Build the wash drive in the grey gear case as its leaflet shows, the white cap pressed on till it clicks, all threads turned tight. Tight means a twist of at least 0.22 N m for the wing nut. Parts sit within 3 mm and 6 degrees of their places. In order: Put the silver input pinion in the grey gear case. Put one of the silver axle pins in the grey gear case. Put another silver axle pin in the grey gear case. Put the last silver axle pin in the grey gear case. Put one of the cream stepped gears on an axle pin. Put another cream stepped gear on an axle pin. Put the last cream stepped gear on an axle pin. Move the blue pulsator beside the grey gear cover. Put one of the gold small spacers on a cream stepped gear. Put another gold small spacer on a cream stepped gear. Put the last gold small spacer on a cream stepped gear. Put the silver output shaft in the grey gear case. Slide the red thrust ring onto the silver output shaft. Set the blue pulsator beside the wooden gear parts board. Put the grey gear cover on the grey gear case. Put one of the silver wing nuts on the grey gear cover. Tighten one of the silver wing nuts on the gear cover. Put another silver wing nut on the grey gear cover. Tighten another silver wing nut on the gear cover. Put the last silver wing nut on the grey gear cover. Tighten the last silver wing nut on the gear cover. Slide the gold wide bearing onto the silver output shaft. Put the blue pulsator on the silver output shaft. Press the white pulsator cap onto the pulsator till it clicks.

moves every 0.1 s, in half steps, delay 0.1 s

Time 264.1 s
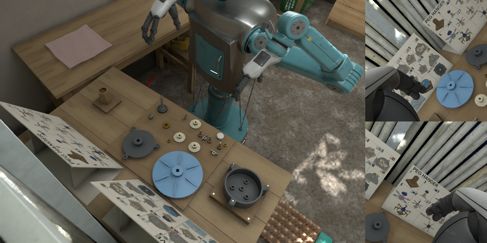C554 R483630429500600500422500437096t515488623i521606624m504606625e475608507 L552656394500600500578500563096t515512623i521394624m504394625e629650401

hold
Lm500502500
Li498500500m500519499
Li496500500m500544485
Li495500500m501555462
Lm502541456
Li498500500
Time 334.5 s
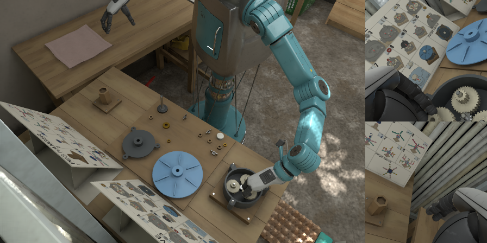C554 R433666491500600500412500453096t515488623i521606624m504606625e445606575 L557715330492600501592507538011t516469624i521442626m504444625e612669401

L500526500
L500532500
L500532500
L500526500
L500514500
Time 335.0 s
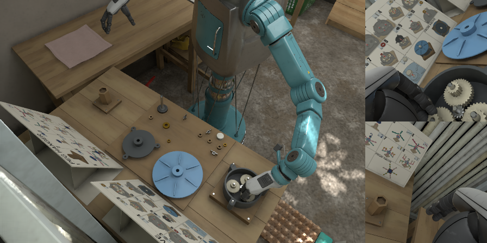C554 R433666491500600500412500453096t515488623i521606624m504606625e445606575 L558722330492600501592507538011t516469624i521442626m504444625e610672402

hold
L500500500
hold
Lt501492498i500508498m500501500
Lt500497499i500503499
L500498500t500501500i500499500m500499500
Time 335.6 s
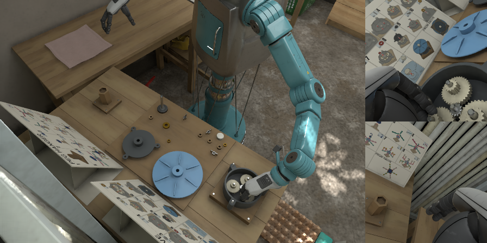C554 R433666491500600500412500453096t515488623i521606624m504606625e445606575 L557724330492600501592507538011t516469624i521442626m504444626e609672402

Lt500501500
Lt500501500i500498500m500498500
L500496500t500502500i500498500m500497500
L500490500t500505500i500493500m500493500
L500472500t500510500i500488500m500487500
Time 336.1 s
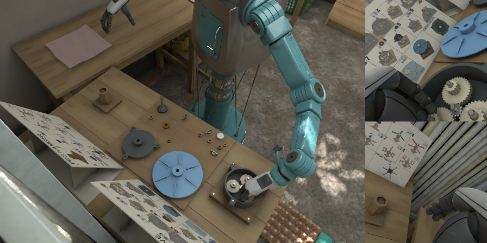C554 R433666491500600500412500453096t515488623i521606624m504606625e445606575 L557723330492600501592507538015t516471625i521439626m504442626e610672402

L500450500t500514500i500485500m500483500
L493428502502502501500t500516500i500484500m500482500
L481420507500504500500i500488499m500487499
L448446522498512499500t500505499
L418480536498520499500t500501500m500497500
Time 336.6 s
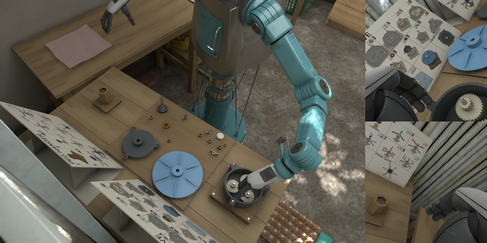C554 R433666491500600500412500453096t515488623i521606624m504606625e445606575 L556708330492600501593507537054t515489625i521419626m504419626e612668400

L403502539498524499500
L401510540498524499500
L403518541500524500500
L401522540500524500500
L401526540498524499500
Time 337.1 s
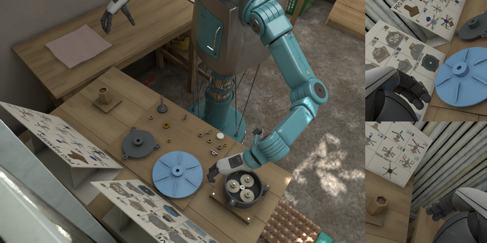C554 R433666491500600500412500453096t515488623i521606624m504606625e445606575 L531708341494600501598505517058t515490625i521416625m504416626e605666394

L403528539498522499500
L405534538498522499500
L408538538497522500500
L416540534499520502500
L432542529500518500500
